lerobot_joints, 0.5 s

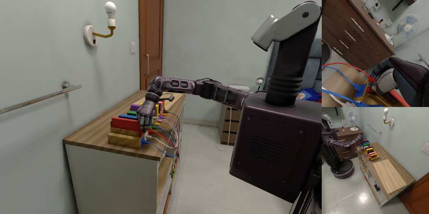R joints 89 28 -81 89 -64 67 124, 483 29 881, 11 10 -99, -34 94 6, 8, tips 13 27 104, 19 48 105, 5 48 104, -8 36 47, -18 35 43. Torso joints 508. Base. Camera 27 493 1214, 59 -73 -34, -77 -64 3
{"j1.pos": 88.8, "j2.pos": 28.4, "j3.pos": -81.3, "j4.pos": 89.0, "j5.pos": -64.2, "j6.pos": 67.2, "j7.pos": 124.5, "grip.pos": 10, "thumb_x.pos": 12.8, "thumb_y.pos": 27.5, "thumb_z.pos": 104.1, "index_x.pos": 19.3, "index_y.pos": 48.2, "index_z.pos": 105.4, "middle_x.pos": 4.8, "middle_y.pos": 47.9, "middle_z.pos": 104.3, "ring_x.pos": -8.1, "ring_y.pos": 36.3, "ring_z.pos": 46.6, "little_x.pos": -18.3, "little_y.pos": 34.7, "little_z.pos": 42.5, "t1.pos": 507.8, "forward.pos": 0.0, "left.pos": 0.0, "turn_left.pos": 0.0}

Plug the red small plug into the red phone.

{"j1.pos": 88.9, "j2.pos": 28.5, "j3.pos": -81.1, "j4.pos": 88.4, "j5.pos": -63.7, "j6.pos": 67.7, "j7.pos": 123.8, "grip.pos": 0, "thumb_x.pos": 12.5, "thumb_y.pos": 45.3, "thumb_z.pos": 97.3, "index_x.pos": 17.8, "index_y.pos": 38.4, "index_z.pos": 101.6, "middle_x.pos": 4.8, "middle_y.pos": 43.0, "middle_z.pos": 102.3, "ring_x.pos": -8.2, "ring_y.pos": 36.4, "ring_z.pos": 46.3, "little_x.pos": -18.0, "little_y.pos": 34.8, "little_z.pos": 42.5, "t1.pos": 507.9, "forward.pos": -0.1, "left.pos": 0.0, "turn_left.pos": 0.0}
